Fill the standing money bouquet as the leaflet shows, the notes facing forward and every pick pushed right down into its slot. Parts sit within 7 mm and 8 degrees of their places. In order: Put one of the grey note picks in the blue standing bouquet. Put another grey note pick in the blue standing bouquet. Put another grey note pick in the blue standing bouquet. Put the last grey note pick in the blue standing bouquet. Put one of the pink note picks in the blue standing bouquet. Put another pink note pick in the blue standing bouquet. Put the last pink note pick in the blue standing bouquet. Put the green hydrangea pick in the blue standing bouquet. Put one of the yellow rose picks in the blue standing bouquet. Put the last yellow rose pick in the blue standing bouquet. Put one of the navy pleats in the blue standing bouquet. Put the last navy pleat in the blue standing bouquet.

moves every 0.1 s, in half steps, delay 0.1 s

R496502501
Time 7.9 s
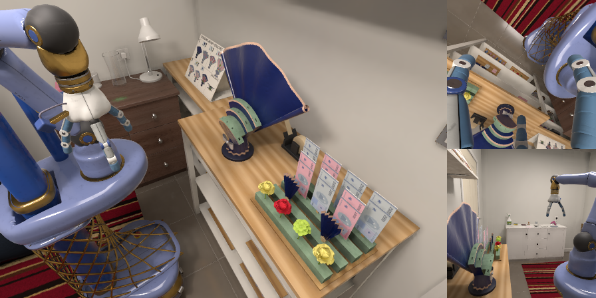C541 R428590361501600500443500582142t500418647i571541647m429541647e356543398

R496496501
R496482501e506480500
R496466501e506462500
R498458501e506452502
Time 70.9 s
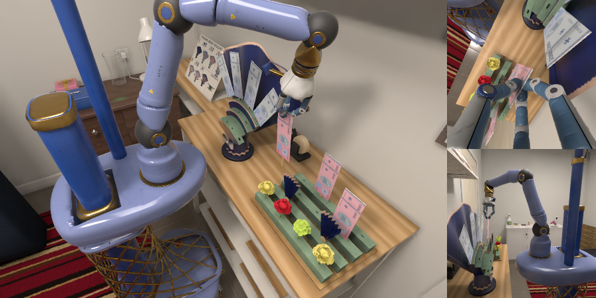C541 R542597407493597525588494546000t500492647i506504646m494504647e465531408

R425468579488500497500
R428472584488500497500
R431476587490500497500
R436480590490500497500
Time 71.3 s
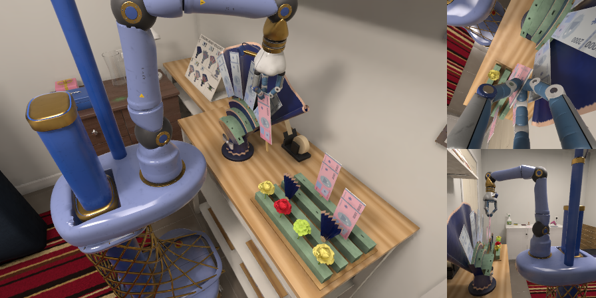C541 R530591421496598517588495547000t500492647i506504646m494504647e445527400

R439482593490500497500
R443484596490500497500
R443484596490500497500
R445484597490500497500
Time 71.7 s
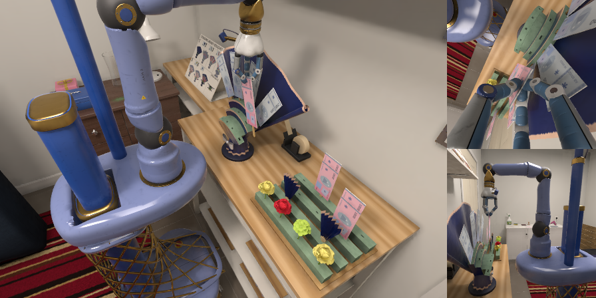C541 R518587441499600510588496547000t500492647i506504646m494504647e439527396

R445486597490500497500
R445488597490500497500m513488490
R443488596490500497500
R445490597490500497500
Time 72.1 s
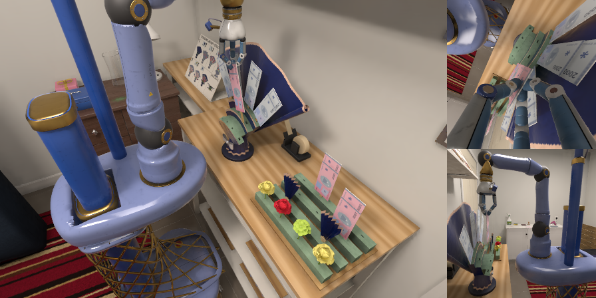C541 R507584462502600501588498547000t500492647i506504646m494504647e441527401

R449494598492500498500
R452498601493500496500
R458504601493498494500
R468512595495498495500e531530614
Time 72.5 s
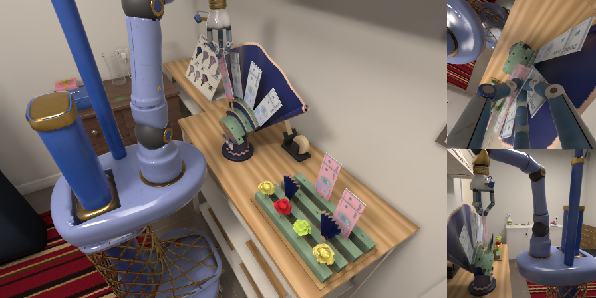C541 R496582483504600494588499547000t500492647i506504646m494504647e446528414

R478520583497498495500
R486526560499498496500
R494530536499498496500
R498520514
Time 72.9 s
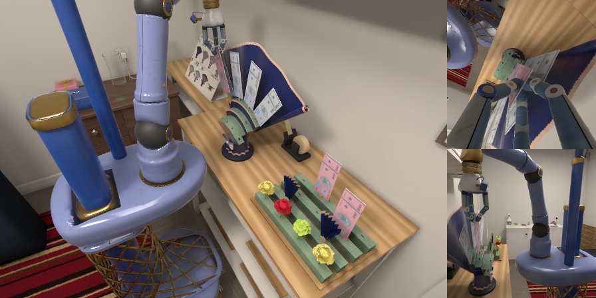C541 R492586501508599490587498549000t500492647i506504646m494504647e448532429

R498508501
hold
hold
hold
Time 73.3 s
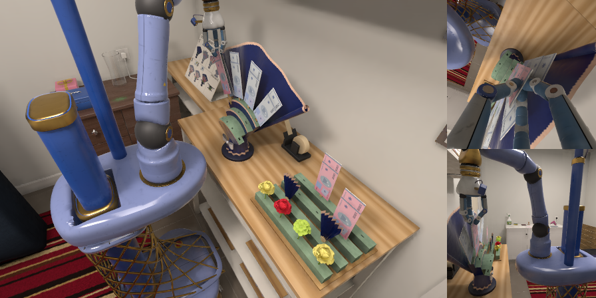C541 R492587502509599490587497549000t500492647i506504646m494504647e448532431

Rt501514492i486489489m512488491
R495502497
hold
R495500497
hold
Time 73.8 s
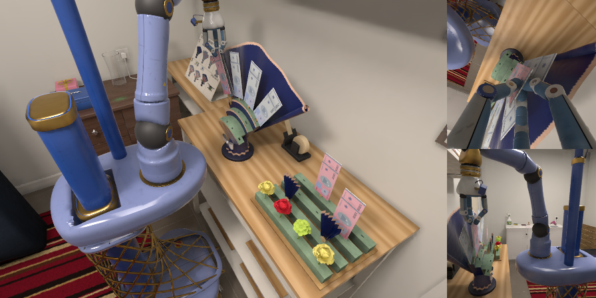C541 R492588502509599490587497549000t500492647i506504646m494504647e448532431

hold
hold
R495508497
R495514495498498501500
R496516493
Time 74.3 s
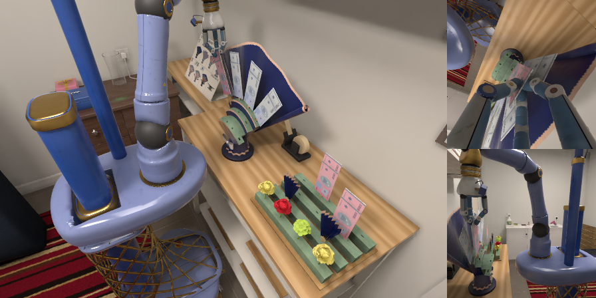C541 R492588502509599490587497549000t500492647i506504646m494504647e448532430

R498518491
R503522488499500502500
R508528488499502502500
R511530491503502495500
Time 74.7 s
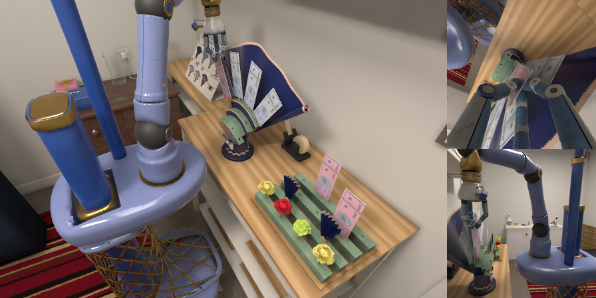C541 R493592500508599489587499550000t500492647i506504646m494504647e448532430

R509530488508500486500
R504528485510498480500
R500526485509496482500
R496516491507498489500t501514492i486488489m511488491
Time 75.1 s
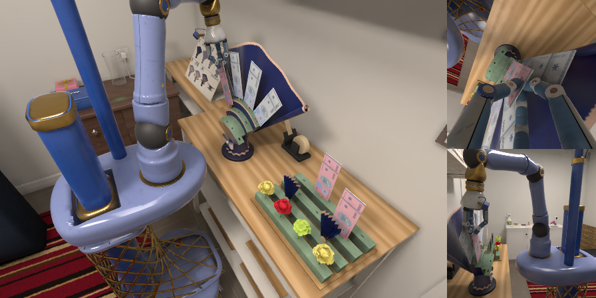C541 R495598498517598494586488550000t500492647i505504646m494504647e447530425

R497508495
R499508496501500498500
hold
hold
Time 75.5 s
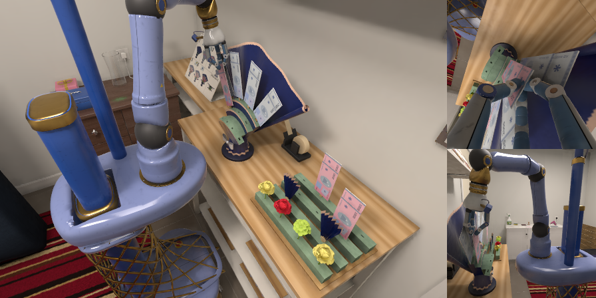C541 R495599498521598497585484550000t500492646i505505646m494504646e445529422

R499506498t501511495i489490492m508491494
R499504498t500504498i496497497m503497498
R499504498t500499500i501500500m499500500
R499502498t500499500i501500500m499500500
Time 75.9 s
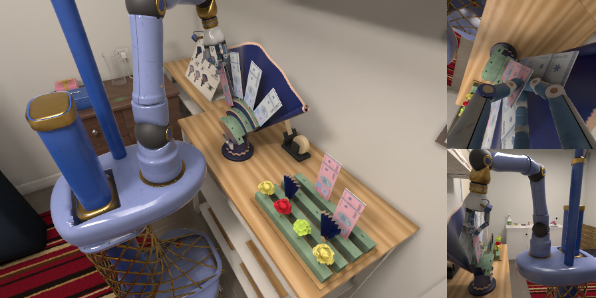C541 R495599498521598497585484550000t500492647i506505646m494504647e445529422

Rt500498500i501500500m499500500
R496498501t500498499i502501499m498501499
R494496500t500495499i505502499m494503499
R494494500t500488499i512506500m490505500
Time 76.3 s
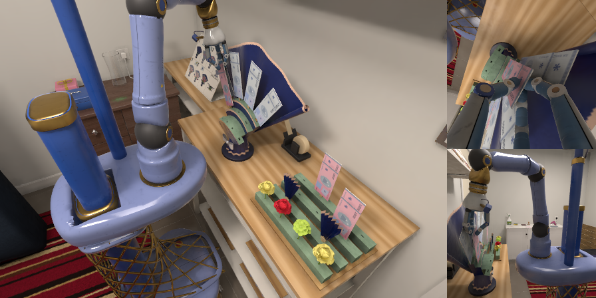C541 R496599498521598496585484550005t500488647i508506646m492505647e445529422

R493488504t500485500i515507501m486508500
R490480508t500487500i513506501m488507500
R488470513
R484462512t500498500
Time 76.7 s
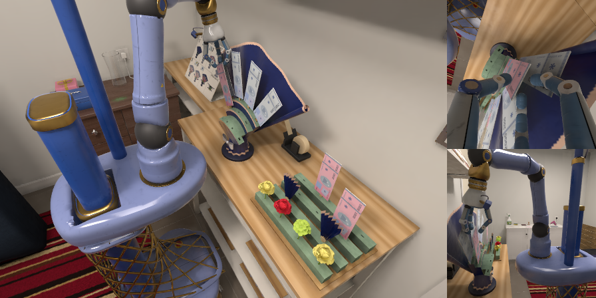C541 R495595500521598496585484550035t500473646i522513646m479513646e445529423

R478464496
R474472472
R479480438498502499500
R489486412
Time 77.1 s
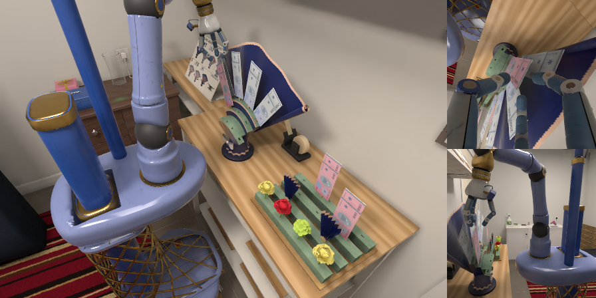C541 R492589499521598496585484550039t500472646i524514646m476514646e444529421

R505496398498502501500
R521504392497502503500
R535510393
R545514396497502503500
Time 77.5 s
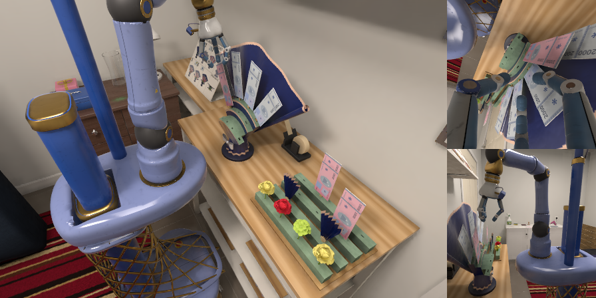C541 R494587476520598495586485549039t500472646i524514646m476514646e441527404

R550518400
R553520403497500503500
R551520402
R549518402498502501500
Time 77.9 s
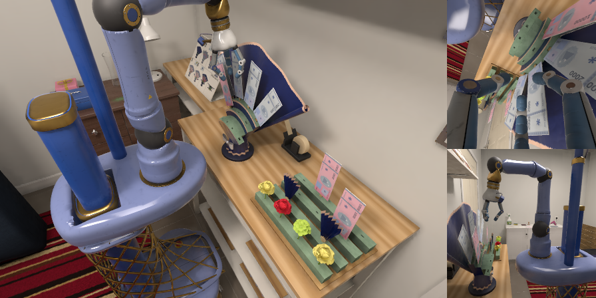C541 R506591455518598494586487549039t500472646i524514646m476514646e438527393

R548518401498502501500
R548518399
R548518399498500501500e526496528
R548518401497502503500e534494536
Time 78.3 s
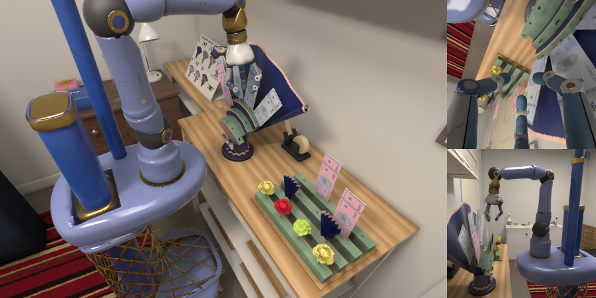C541 R515594437517598494587488549039t500472646i524514646m476514646e435528387

R549520402
R551520402498500501500
R553520404498500501500
R556520407498502501500
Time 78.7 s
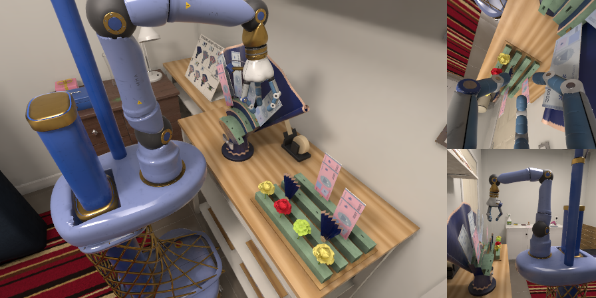C541 R527598417514599493587491549039t500472646i524514646m476514646e436528388

R559522410496502501500
R565524414
R570524417496502499500
R572526418496502501500
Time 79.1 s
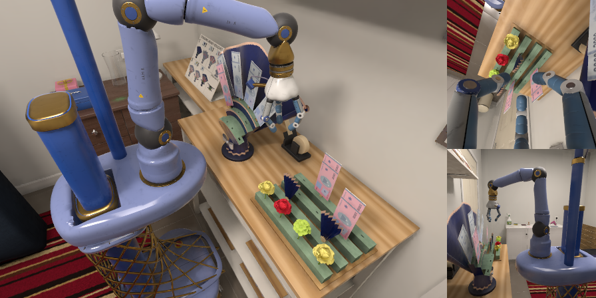C541 R540603398513599491587493548039t500472646i524514646m476514646e446527399

R573528420496502501500
R575530421
R578532420496502499500
R577532421496502501500
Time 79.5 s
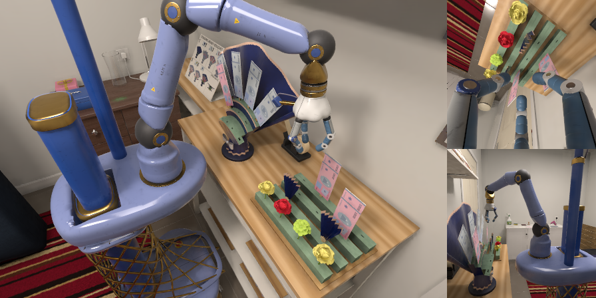C541 R558609378511599488588496547039t500472646i524514646m476514646e468532412

R577534423496502501500
R577534423498502499500
R573534429498502499500
R565536435498502499500
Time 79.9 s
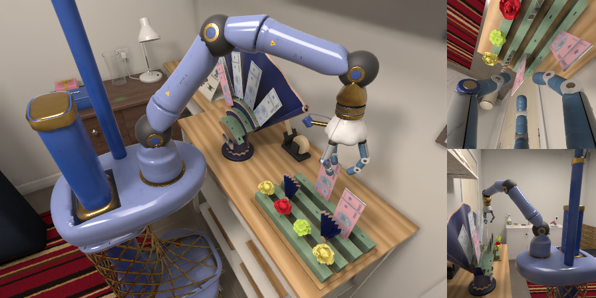C541 R572614364508599486589499545039t500472646i524514646m476514646e490544409

R548540451498502499500
R530538467
R513526483499500498500
hold
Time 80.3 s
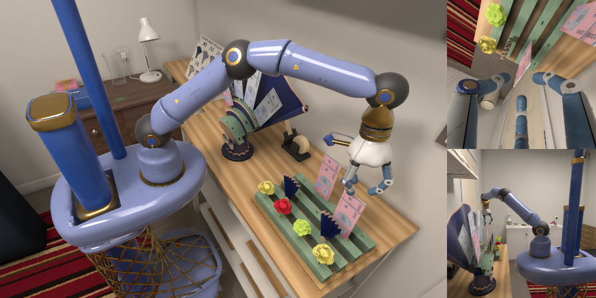C541 R584622352507599485590501544039t500472646i524514646m476514646e503556400

R498502501
hold
R498504501t500502500i498499500m501499500
R499518504t500504500i496498500m503498500
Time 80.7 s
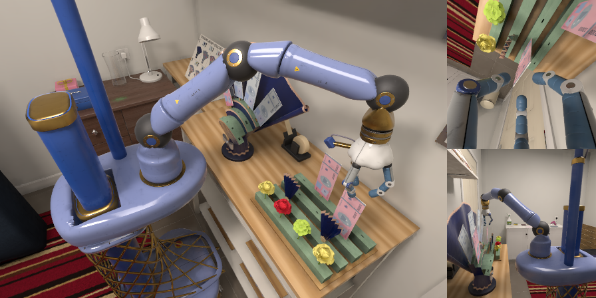C541 R584622352508599485590500544039t500472646i524514646m476514646e504557400

R500532506498498499500t500504500
R500540506t500504500i496498500m503498500
R499538502t500504500i496498500m503498500
R498526499t500504500i496498500m503498500e529540508
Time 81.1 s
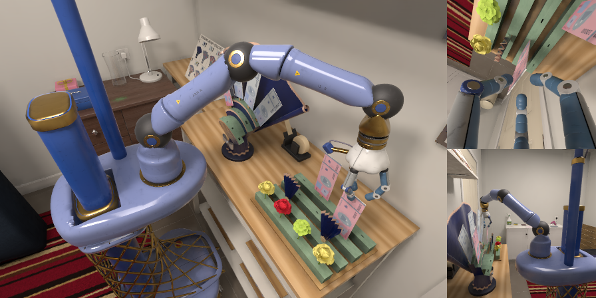C541 R585628354508598484589500545032t500477646i521512646m479512646e505558401

R498512499501500498500t500504500i496498500m503498500
R498504501t500504500i496498500m503498500
Rt500504500i496498500m504498500
R496500499t500504500i496498500
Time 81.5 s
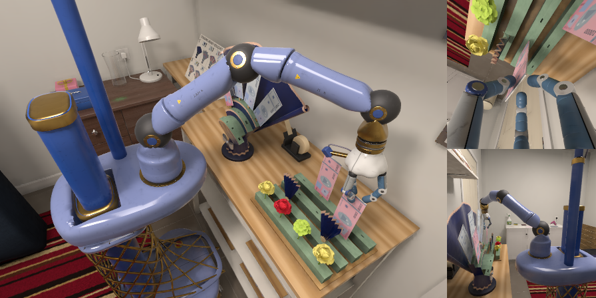C541 R586631354508598484589500545021t500482646i516509646m483510646e506559402

Rt500504500i496497500m504498500
Rt500504500i496497500m504498500
Rt500504500i496497500m504498500
Rt500504500i496498500m504498500
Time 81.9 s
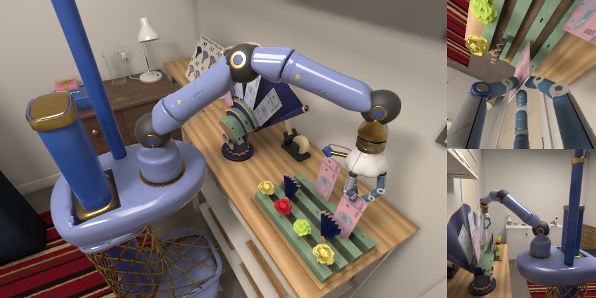C541 R586631354508598484589500545011t500487646i511506647m487508646e506559402

Rt500504500i495498500m504498500
Rt500504500i495498500m504497500
Rt500499500i499499500m504497500
R494490498t500499500m504497500
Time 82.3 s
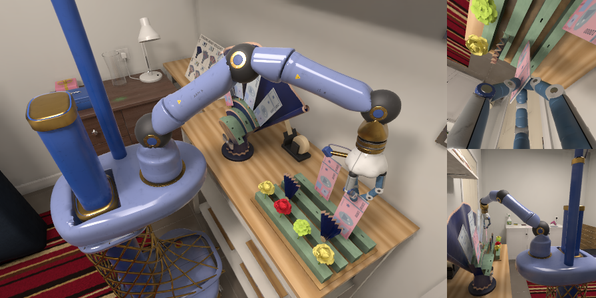C541 R586631354508598484589500545004t500490647i507505647m490506647e506559402

R494478498m505497499
R494466498t500504499i496497498m503498498
R496460499t500509496i489494494m508495494
R494460498t500513493i483490489m513492490
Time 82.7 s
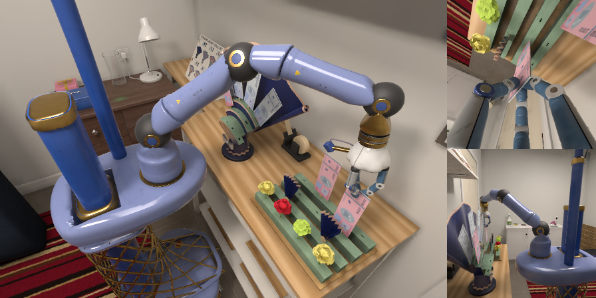C541 R586627354508598484589500545003t500489647i508505647m494504647e505558402

R494464498t500513492i483490488m515491489
R494478498t500513493
hold
hold
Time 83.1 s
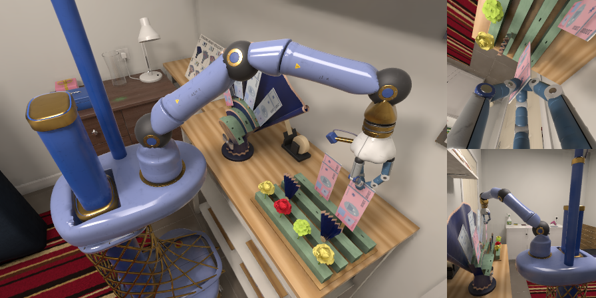C541 R586620354508598484589500545000t500491646i505504646m494504646e504557400

hold
R494500498
hold
R496500501
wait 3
R485482508502500501500
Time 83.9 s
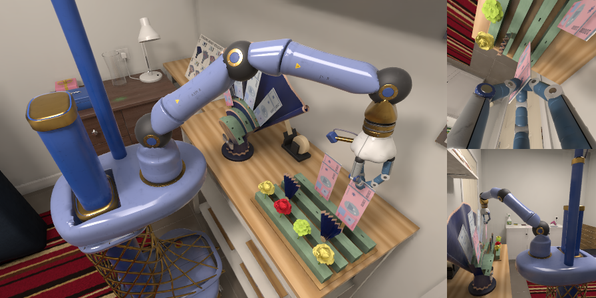C541 R586619354508598484589500545000t500491646i505504646m494504646e504557400

R476462520504500501500
R459454543508500502500
R444460561511500505500
R435460573513500506500
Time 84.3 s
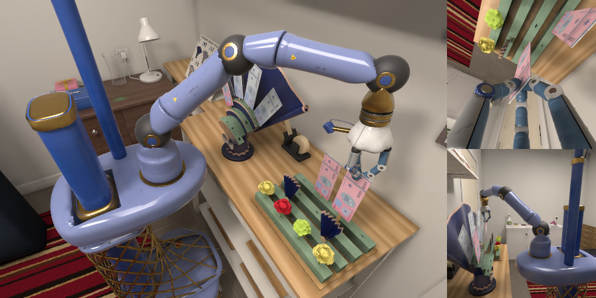C541 R583614357508599486589499545000t500491646i505504646m494504646e500552402

R431460579515500506500e474478536
R429462580514500508500
R431464581514500508500
R429464580516500509500
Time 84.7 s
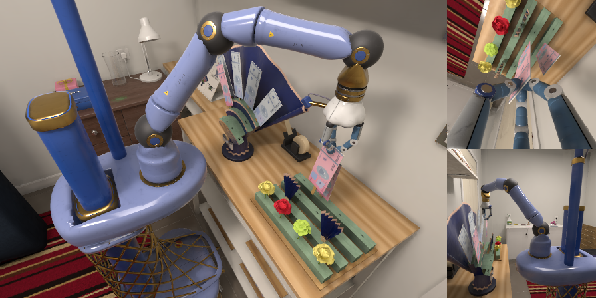C541 R569605376504600497589498545000t500491646i505504646m494504646e487542409

R427462580516500509500
R425462579516500509500
R425464579514500508500
R425464577514500508500
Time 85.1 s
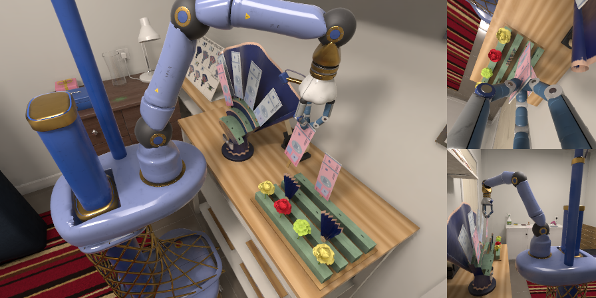C541 R554597393499600508589497545000t500491646i505504646m494504646e472533410

R425464579514500508500
R425464579514498508500
R427466580516498510500
R439472579514500508500
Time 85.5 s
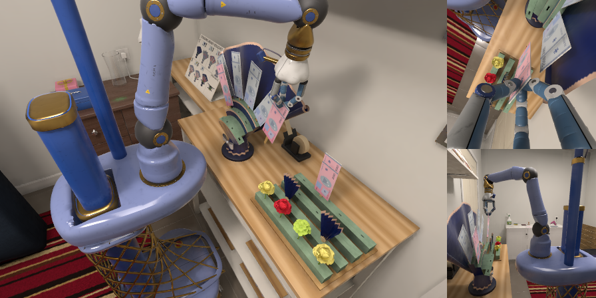C541 R539590410494598518589497545000t500491646i505504646m494504646e456528406

R454480579515502506500
R467496568512502503500
R480510551508502502500
R488512528
